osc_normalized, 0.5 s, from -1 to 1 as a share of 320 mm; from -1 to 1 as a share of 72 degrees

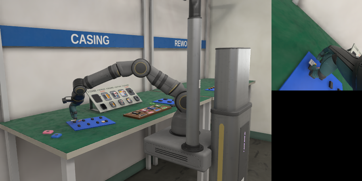R 572 281 24, 0 0 -100, 93 -36 0, 12, tips 14 22 90, 14 56 91, 6 36 62. Base. Camera -472 998 364, 64 -76 -15, -77 -64 -2

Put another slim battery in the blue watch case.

[0.000, -0.002, -0.024, 0.000, 0.000, 0.000, 0.73, 0.000, 0.007, 0.000, 0.001, 0.001, 0.001, 0.000, 0.000, 0.002, 0.000, 0.000, 0.000]
